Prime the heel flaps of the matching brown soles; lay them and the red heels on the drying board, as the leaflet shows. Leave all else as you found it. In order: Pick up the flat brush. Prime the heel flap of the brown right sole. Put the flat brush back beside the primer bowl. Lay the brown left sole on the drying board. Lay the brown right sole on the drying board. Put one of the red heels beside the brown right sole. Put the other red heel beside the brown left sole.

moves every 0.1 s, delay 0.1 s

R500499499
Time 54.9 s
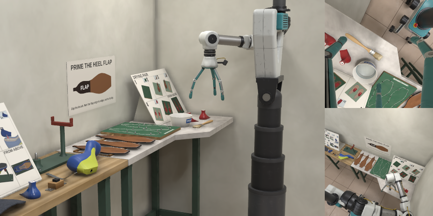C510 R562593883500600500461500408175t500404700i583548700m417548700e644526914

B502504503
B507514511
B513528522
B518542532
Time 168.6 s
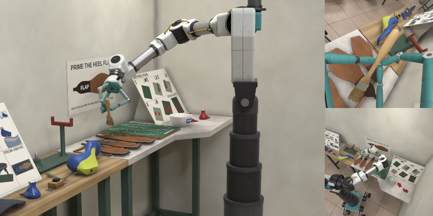C510 R443595779489567426401488504012t500484666i508507665m492507664e527510865

R533496531507477502500
R533495531508476502500
R533496530508477502500
R533495530508477502500
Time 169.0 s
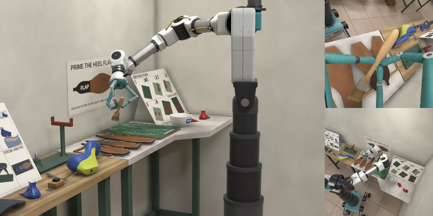C510 R455594791506573431404486476012t500484666i508507665m492507664e529506867

R534496530508477502500
R534495529508477502500
R534495529507477501500e505493504
R533495528507477501500e508495505
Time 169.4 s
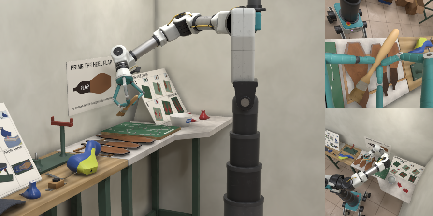C510 R466594800519578440412486454012t500484666i508507665m492507664e531501869

R533496529508477502500
R534497529508477502500
R534495529508477502500
R535495528508477502500e513497509
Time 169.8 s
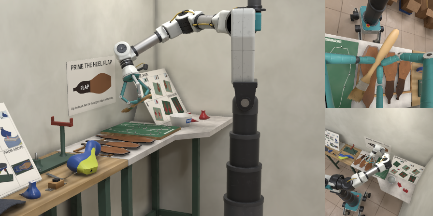C510 R479593813532584456430489429012t500484666i508507665m492507664e534498871

R535496528507477502500
R535497529507477502500
R537499531506477503500
R538501533505477504500
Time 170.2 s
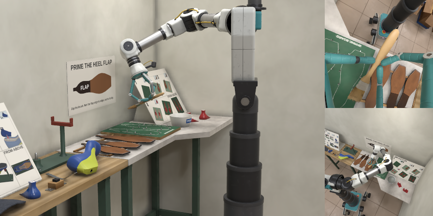C510 R491593824539588472452494412012t500484666i508507665m492507665e540496874

R540504536503477505500e536505518
R542508540501477506500
R544510542499477506500
R545511543499478506500
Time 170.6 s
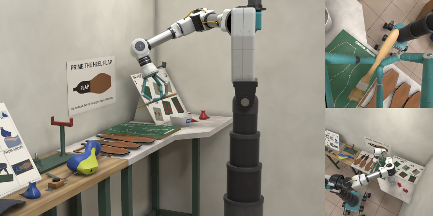C510 R505595838539591485477494403012t500484666i508507665m492507665e551496880

R545511543499478507500
R545511543499478507500
R544511543498477507500
R544511543498477507500
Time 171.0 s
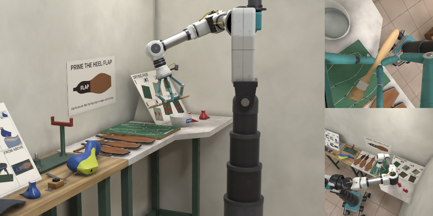C510 R520599854534594493504491400012t500484666i508507665m492507665e571499886

R544511543499477507500
R545511543499477507500
R545511543499477507500
R546512543499478506500e570515489
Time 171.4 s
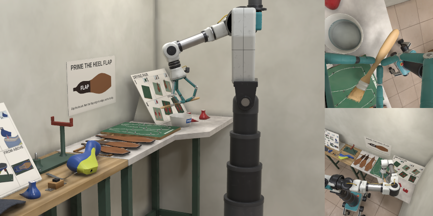C510 R534604869527596499531490405012t500484666i508507665m492507665e594502887

R545512543499478507500e568515485
R545512543499478507500e566515481
R543514542499477507500e559513479
R539518541499478507500e551511479
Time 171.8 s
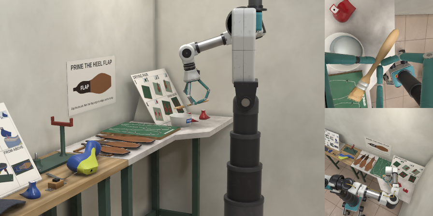C510 R549609885518598503555492417012t500484666i508507665m492507665e617507883

R531525537499478507500e537508483
R522533533499479506500e520506490
R515539529499480506500e509506495
R510541527499481506500
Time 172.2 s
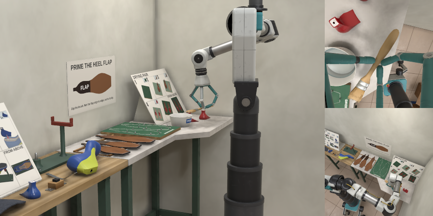C510 R558618898510599504575496434012t500484666i508507665m492507665e631510877

R508537523499484506500
R506528517500488505500e493495504
R504517510500492503500e491493505
R502508504
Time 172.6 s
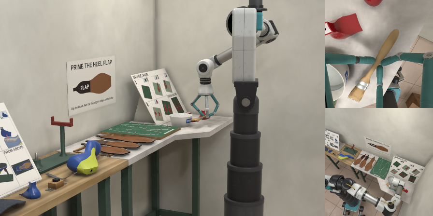C510 R560630905503600504585499448012t500484666i508507665m492507665e631511877

hold
hold
hold
hold
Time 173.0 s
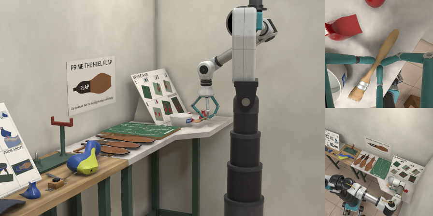C510 R561632906503600504587500450012t500484666i508507665m492507665e629509878

hold
R500498498
R499497498
hold
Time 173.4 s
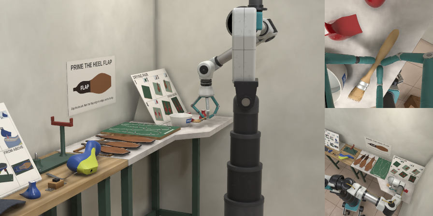C510 R560632906503600504587500450012t500484666i508507665m492507665e629509878

hold
R500499498
hold
hold
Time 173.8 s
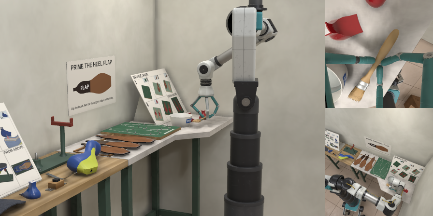C510 R560632906503600504587500450012t500484666i508507665m492507665e629509878

R501501498
R501504498e492497504
R501509499e488494506
R501512499e485495507
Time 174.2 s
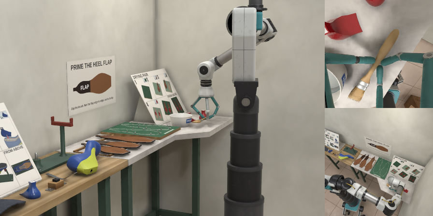C510 R560633906503600504587500450012t500484666i508507665m492507665e629509878

R501513499e485494507
R501511499e484494507
R501509498
R500505498
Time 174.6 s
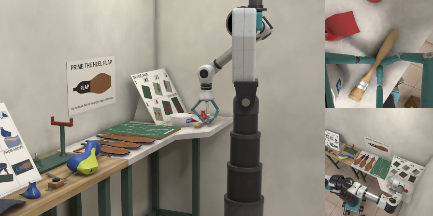C510 R561638906503600504587500450012t500484666i508507665m492507665e624507880

hold
hold
hold
Rt500504498i501498500m499498500
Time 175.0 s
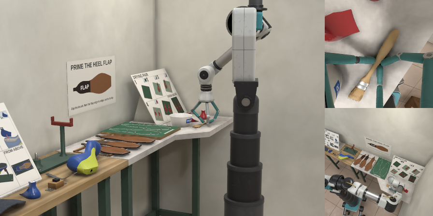C510 R561639906502600504587500450012t500484666i508507665m492507665e623506881

Rt500500499i505500501m495500501
Rt500495501i510503503m491503503
Rt500493502i511504503m490504503
Rt500494502i509504502m492504502
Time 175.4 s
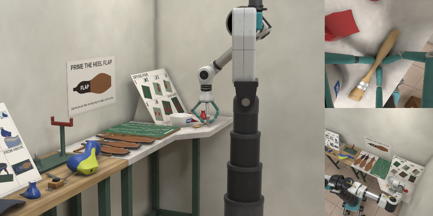C510 R561639906503600504587500450022t500482666i515509667m485509666e623506881

Rt500495501i503502500m496502501
Rt500496501m497501501
hold
R500498499
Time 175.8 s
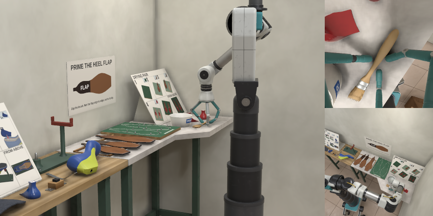C510 R561639906502600504587500450033t500477667i520512667m480512667e623506881

R500494499e496496502
R500487498t500501499i498498499m502499499e499493501
R500478497t500505498i495497498m506496497e507491498
R498467496t500508496i492495496m509495495
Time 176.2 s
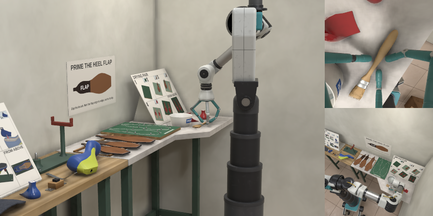C510 R561637906502600504587500450032t500477667i519511667m481511667e623505881

R497457495499501501500t500500501i502501501m499501501
R495450493498501501500
R494445491497501502500e523496490
R493449491497501502500m498501501e519498491
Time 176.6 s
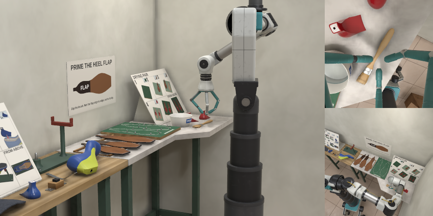C510 R559623905501600503586501449030t500478667i518511667m482511667e630502878

R495460492497501501500e513501494
R497474495e506501498
Re501501500
R499494498
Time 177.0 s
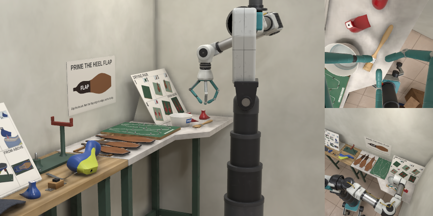C510 R558610902500600500586500449032t500478667i519511667m481511668e635501875

hold
hold
Rt500499501i501500501
Rt500490510i507504510m493504510
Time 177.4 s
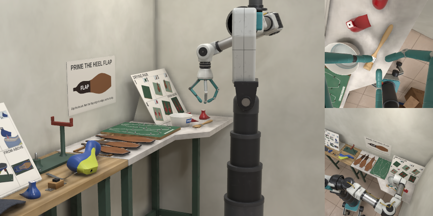C510 R557609902500600500586500449032t500478667i519511667m481511668e636501875

Rt500468526i526515526m473515526
Rt500444529i548528530m452528530
Rt500446518i552530518m448530518
Rt500469506
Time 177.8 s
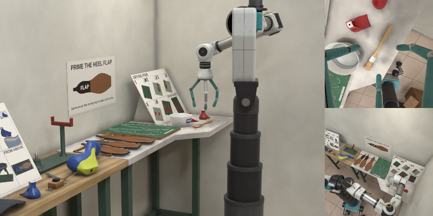C510 R557609902500600500586500449127t500429699i560534699m440535699e636501875

Rt500484499i514508499m486508499
Rt500493499
Ri501501500
R499499498t500504500i496498500m503498500
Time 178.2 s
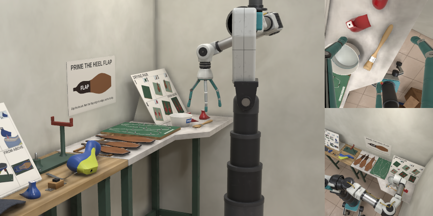C510 R557609902500600500586500449175t500404699i583548699m417548699e636501875

R494498493500498500500t500510500i491495500m508495500
R487498487500495500500t500512500i489494500m511494500
R474496475500491500500t500512500i489494500m510494500
R464496465500487500500t500512500i489494500m510494500
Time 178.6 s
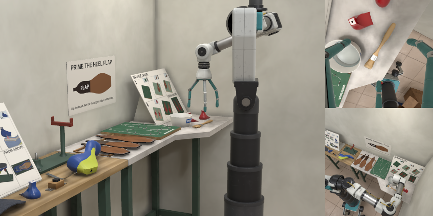C510 R555609900500600500587500451155t500416699i573542699m428542699e635501876

R455495457501485500500t500512500i489494500m510494500
R452495454501483500500t500512500i489494500m510494500
R451495452500483500500t500512500i489494500m510494500
R451495452500483500500t500512500i489494500m511494500
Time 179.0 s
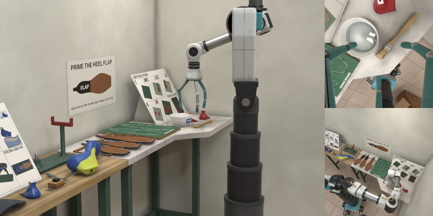C510 R540608886500600501595500468123t500432699i558534699m440534699e625501880

R450496452500483501500t500512500i489494500m511494500
R450497452500482501500t500512500i489494500m511494500
R450499452500482500500t500511500i491494500m511494500
R451500451500482500500t500510499i488492499m512493499
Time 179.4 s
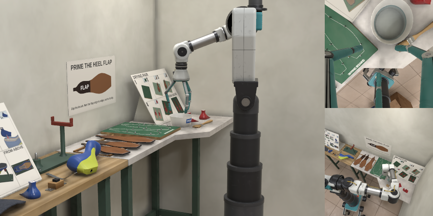C510 R523607871499600501599501488091t500449699i544526699m454526699e607502886

R451501451501483500500t500501500i499499500m501499500
R451502451501483501500t500505500i495497500m505497500e435504500
R450502451500483501500t500499501i503502501m498501501e433501496
R450502452500482501500
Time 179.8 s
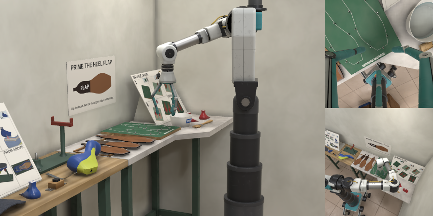C510 R506608854499600502600500508075t500456699i538521699m462522699e585504887

R450502452500482500500
R451502452501482500500
R451502451501483501500
R451502451500483501500
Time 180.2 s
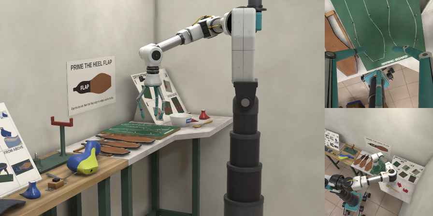C510 R488609839500600502596500529080t500454700i540523700m460523700e561505884

R451502451500483501500
R450501451500482501500
R451502451500482501500e444505465
R451502452501482501500
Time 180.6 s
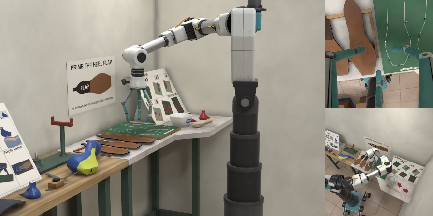C510 R471610823499600502588500548080t500454700i540523700m460523700e540507874

R451502452501483501500
R451502451501483501500
R450502451500483501500
R450502452500482501500
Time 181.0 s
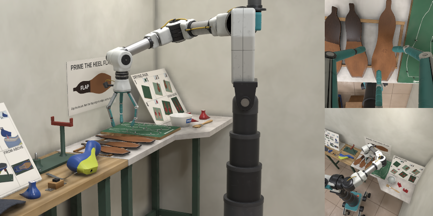C510 R454612807499600503576499565080t500454700i540523700m460523700e522509860

R452504453500483501500
R455507455501483501500
R458510458500485501500
R463512463500486501500
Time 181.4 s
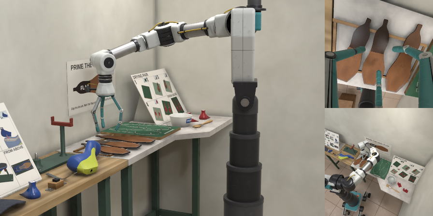C510 R437614791498600502562499579080t500454700i540523700m460523700e508513843

R472513472500489501500
R481510481500492502500
R490505489
hold
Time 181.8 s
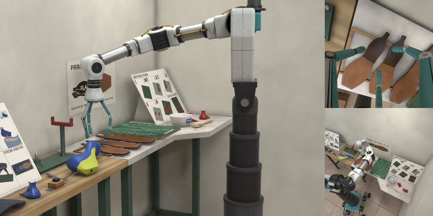C510 R428618782498600502551500586080t500454700i540523700m460523700e501517828

hold
R501499499
hold
hold
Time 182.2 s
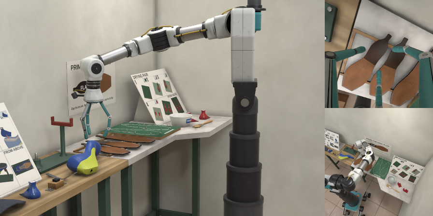C510 R427618781497600502551500586080t500454700i540523700m460523700e500518827

hold
hold
R502499500
hold
